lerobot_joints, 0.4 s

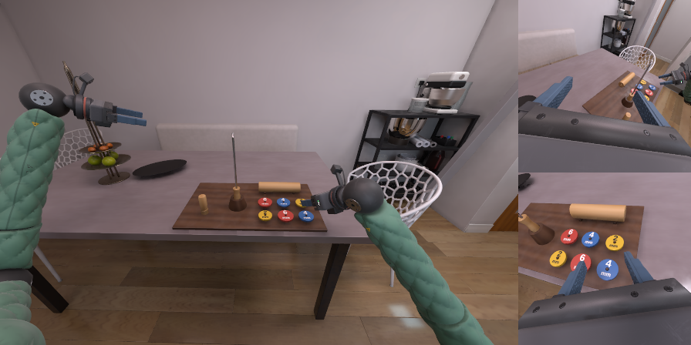R joints 41 24 -34 131 -141 91 22, 688 -15 117, 62 49 -62, 63 -78 2, 68. L joints 21 61 32 112 -80 80 -19, 624 601 383, 76 -57 -31, -62 -78 -7, 110. Torso joints 454. Camera 147 30 492, 85 25 -46, 28 -96 0
{"right_j1.pos": 40.6, "right_j2.pos": 24.2, "right_j3.pos": -33.7, "right_j4.pos": 131.4, "right_j5.pos": -141.4, "right_j6.pos": 90.6, "right_j7.pos": 21.7, "right_grip.pos": 62, "left_j1.pos": 21.1, "left_j2.pos": 60.6, "left_j3.pos": 32.2, "left_j4.pos": 112.0, "left_j5.pos": -80.1, "left_j6.pos": 80.3, "left_j7.pos": -18.8, "left_grip.pos": 100, "t1.pos": 453.7}

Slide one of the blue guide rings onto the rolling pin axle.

{"right_j1.pos": 40.0, "right_j2.pos": 22.5, "right_j3.pos": -35.2, "right_j4.pos": 130.2, "right_j5.pos": -144.6, "right_j6.pos": 92.5, "right_j7.pos": 24.0, "right_grip.pos": 62, "left_j1.pos": 21.1, "left_j2.pos": 60.5, "left_j3.pos": 32.3, "left_j4.pos": 112.1, "left_j5.pos": -80.2, "left_j6.pos": 80.3, "left_j7.pos": -18.8, "left_grip.pos": 100, "t1.pos": 454.1}
